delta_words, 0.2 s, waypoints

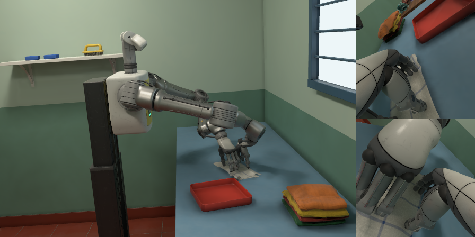R 291 654 1732, -1 100 2, -34 -2 94, 73, tips 11 6 134, 25 95 136, 7 95 135, -11 96 132. L 209 655 1700, 5 100 0, -41 2 91, 73, tips 11 -6 134, 25 -96 135, 6 -95 135, -11 -96 131. Base. Camera 1482, -2 22 98, 100 7 0

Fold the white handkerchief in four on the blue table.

R left 1 down 2 tipaway 0 close 1t500500499i500500499m500500500r500500500 L left 1 down 3 away 1 cw 1 open 1t500500500i500500500m500500500r500500500 B500500500
